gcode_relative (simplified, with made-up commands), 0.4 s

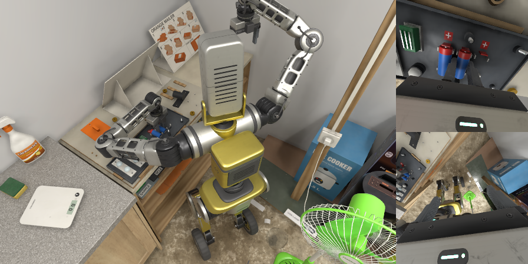R 315 -250 438, 0 0 -100, 0 -100 0, 110. L 385 176 42, 1 0 -100, 50 -86 0, 25. Base. Camera -504 320 1088, 58 -23 -78, -43 -90 -6

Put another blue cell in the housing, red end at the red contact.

T2 G91 G1 X-0.3 Y0.4 Z9.6 A-0.4 B-0.1 C0.0 S35.2
